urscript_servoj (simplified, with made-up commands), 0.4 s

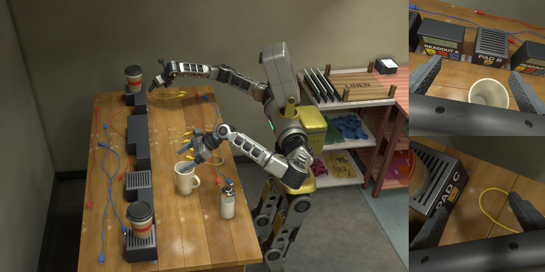R joints 94 50 -73 70 -132 93 63, 601 -475 1182, 39 -51 -77, -79 -61 0, 89. L joints 139 58 -113 106 -100 64 50, 546 273 1301, 81 -1 -59, -2 -100 -1, 98. Torso joints 475. Base. Camera 643 1544 2411, -11 -78 -61, -99 14 0
right: servoj([1.6400, 0.8771, -1.2809, 1.2146, -2.3038, 1.6262, 1.1076])
right: rq_move(50)
left: servoj([2.4191, 1.0110, -1.9645, 1.8450, -1.7496, 1.1234, 0.8640])
left: rq_move(28)
set_torso([0.475])
set_base([0.000, 0.000, 0.0000])

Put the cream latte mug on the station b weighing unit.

right: servoj([1.6379, 0.8754, -1.2792, 1.2076, -2.3009, 1.6218, 1.1022])
right: rq_move(63)
left: servoj([2.3729, 1.0397, -1.9580, 2.0048, -1.7772, 1.0957, 0.9302])
